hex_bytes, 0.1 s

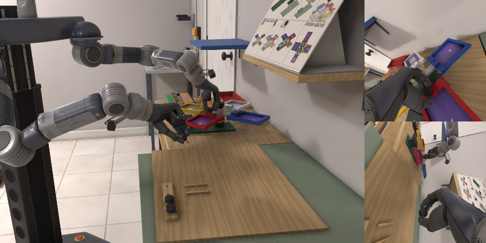R -7 360 980, 69 72 -11, 33 -19 92, 18, tips 15 29 124, 24 62 126, 7 63 125, -10 43 56, -22 42 51. L 110 408 1439, 0 100 -1, -73 0 -69, 28, tips 15 -25 124, 24 -68 125, 6 -69 126, -10 -40 66, -21 -39 59. Base. Camera 517, -1 31 95, 100 2 0

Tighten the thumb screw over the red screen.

800800800800800800F668008008008008008008008008008008008008008008008008057F27FA7F4639CCF8007F48008008008007F680E80B800800800800800800800800800
